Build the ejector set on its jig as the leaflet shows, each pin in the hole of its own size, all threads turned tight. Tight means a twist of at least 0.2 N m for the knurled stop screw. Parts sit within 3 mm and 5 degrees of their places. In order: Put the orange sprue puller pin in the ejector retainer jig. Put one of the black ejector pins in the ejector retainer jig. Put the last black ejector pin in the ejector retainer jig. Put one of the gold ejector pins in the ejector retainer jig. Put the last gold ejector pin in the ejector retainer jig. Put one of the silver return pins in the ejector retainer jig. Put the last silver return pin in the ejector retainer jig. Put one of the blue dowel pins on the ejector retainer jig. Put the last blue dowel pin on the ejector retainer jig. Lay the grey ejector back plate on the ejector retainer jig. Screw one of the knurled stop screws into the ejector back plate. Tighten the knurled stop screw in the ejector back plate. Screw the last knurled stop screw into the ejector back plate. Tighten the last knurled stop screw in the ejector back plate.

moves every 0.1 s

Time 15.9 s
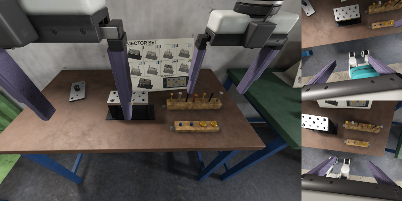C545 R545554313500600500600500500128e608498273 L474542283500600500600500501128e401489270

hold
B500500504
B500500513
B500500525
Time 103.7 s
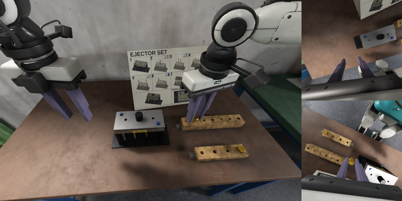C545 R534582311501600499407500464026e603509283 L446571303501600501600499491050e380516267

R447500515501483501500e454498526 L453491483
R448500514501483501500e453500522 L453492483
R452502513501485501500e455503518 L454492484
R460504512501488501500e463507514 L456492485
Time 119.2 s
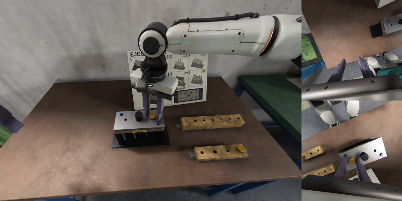C545 R503591320500600500406500535035e575518298 L412565290500600500600500491050e365527239

R500500500500449500500e503507501
R500500500500469500500
hold
R500500500500499500500
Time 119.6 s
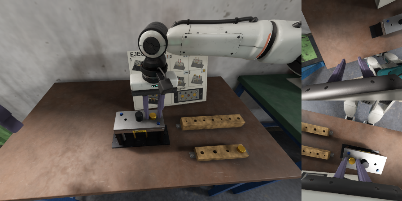C545 R503591320500600500401500487035e575520299 L412565290500600500600500491050e365527239

R500500500500500500482
hold
hold
hold
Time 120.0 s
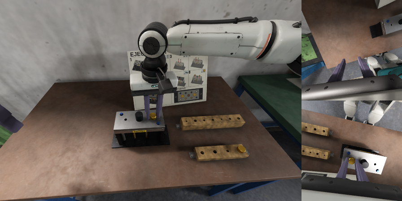C545 R503591320500600500401500487026e575520299 L412565290500600500600500491050e365527239

R501500500500504500500
R501500500500523500500
R501500500500543500500e499494499
R501500500500553500500
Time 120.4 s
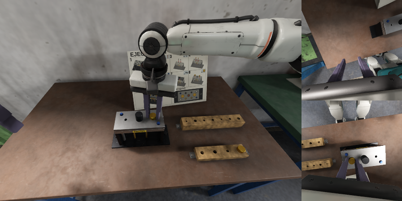C545 R503591320500600500405500531026e575519299 L412565290500600500600500491050e365528239

R500500500500554500500e498491498
R500500500500554500500
R500500500500554500500e498491498
R500500500500554500500
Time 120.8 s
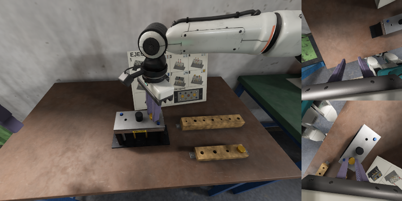C545 R503592320500600500459500591026e574515298 L412565290500600500600500491050e365528239

R500500500500555500500e498490497
R500500500500555500500
R500500501500554500500e497490497
R500500501500554500500
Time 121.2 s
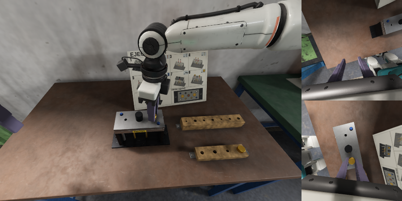C545 R503591320500600500540500592026e573511297 L412565290500600500600500491050e365528239

R500500501500554500500e497489496
R500500501500554500500
R500500501500554500500
R500500501500554500500e496488496
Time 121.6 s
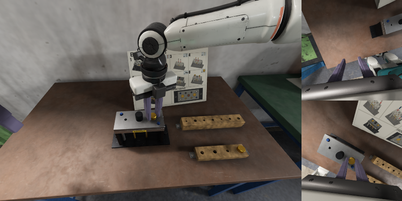C545 R503591319500600500594500533026e572507295 L412565290500600500600500491050e365528239

R500500501500555500500
R500500501500555500500e494487494
R501500501500554500500
R501499501500554500500
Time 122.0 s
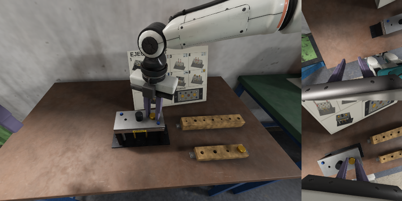C545 R503591319500600499588500452026e570501293 L412565290500600500600500491050e366527239

R501499501500554499500e492485493
R501499501500554499500
R501499501501554499500e489485492
R501499501500554499500
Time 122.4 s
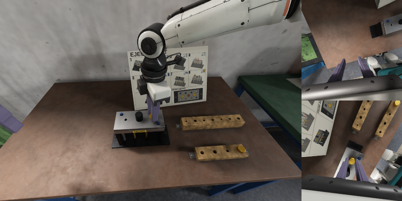C545 R503592319500600500534500406026e566496290 L412565290500600500600500491050e365528239

R501499501500551499500e488485491
R501499501500532500500
hold
hold
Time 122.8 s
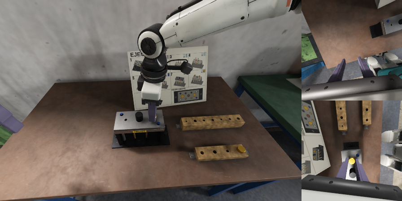C545 R503592320499600500486499401026e563492288 L412565290500600500600500491050e365528239

hold
R501499501500500499510
R501499501500500499508
hold
R501499501501499500500
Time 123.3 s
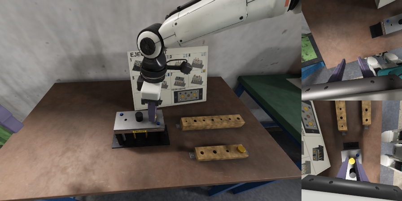C545 R503592320500600499485499401026e562492288 L412565290500600500600500491050e365528239

hold
hold
R500500499500487500500
R500500499500465500500
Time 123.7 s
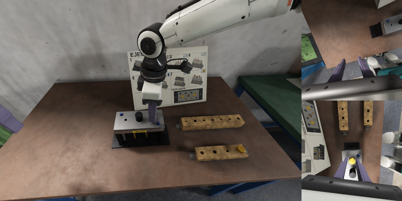C545 R503591320500600500493500400034e563492288 L412565290500600500600500491050e365528239

R500501500499451500500e509513508
R500501500500446500500
R500500500500446500500
R500500500500446499500e507514507
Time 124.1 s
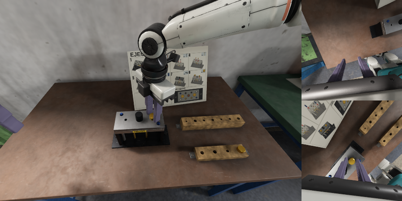C545 R503592320500600500566500425034e568498291 L412565290500600500600500491050e365528239

R500500501500446500500
R500500500500446500500e506511505
R500500500500446500500
R500500499500446500500
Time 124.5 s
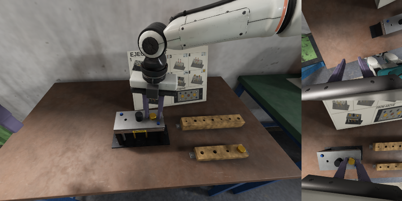C545 R503591320500600500600500498034e571504294 L412565290500600500600500491050e365528239

R500500500500446500500e504512505
R500500500500446500500
R500500500500446500500e503509503
R500501500500446500500
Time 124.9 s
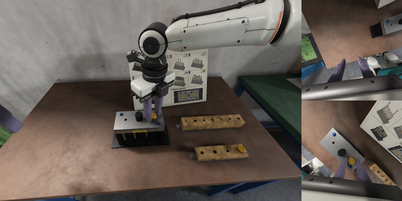C545 R503591320500600500569501572034e573509296 L412565290500600500600500491050e365528239

R500500500501446500500
R500500500500446500500e502508503
R500500500500446500500
R500500500501446500500
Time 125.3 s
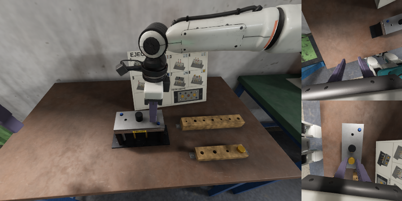C545 R503592320500600500493500600034e574514297 L412565290500600500600500491050e365528239

R500500500501446500500e501508502
R500500500500446500500
R500500500500446500500e500507502
R500500500500446500500
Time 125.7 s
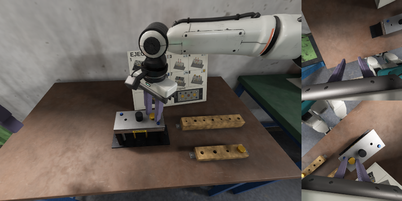C545 R503591320500600500429500570034e575517298 L412565290500600500600500491050e365527239

R500500500500445500500
R500500500500445500500e501505501
R500500500501458500500
R499500500501481500500
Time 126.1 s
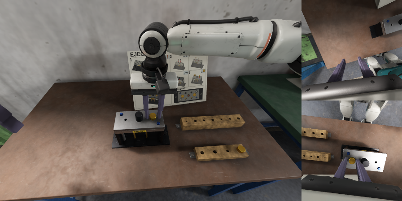C545 R503591320500600500400500491034e575520299 L412565290500600500600500491050e365527239

R500500500500496500500
R500500500
R500500500500500500482
hold
hold
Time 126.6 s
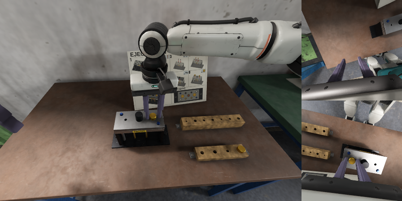C545 R503591320500600500401500487034e575520299 L412565290500600500600500491050e365528239

hold
hold
hold
R501500500500513500500
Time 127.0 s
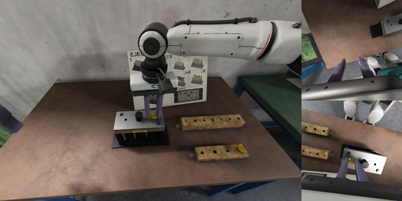C545 R503591320500600500401500490026e575520299 L412565290500600500600500491050e365528239

R501500500500535500500
R501500500500549500500e500492498
R500500500500554500500
R500500500500554500500
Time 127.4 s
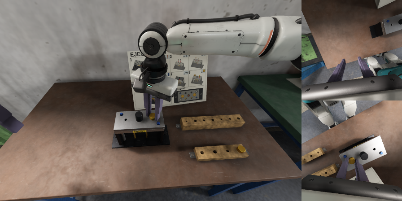C545 R503591320500600500419500559026e575518298 L412565290500600500600500491050e365528239

R500500500500554500500e499492498
R500500500500554500500
R500500500500554500500e498490497
R500500500500554500500
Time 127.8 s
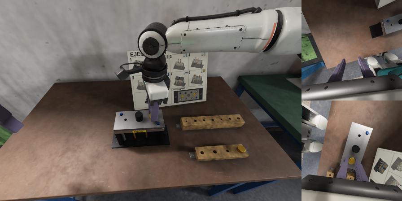C545 R503591320500600500489500599026e574514297 L412565290500600500600500491050e365527239

R500500501500555500500e498490497
R500500501500555500500
R500500501500554500500e497490497
R500500501500554500500
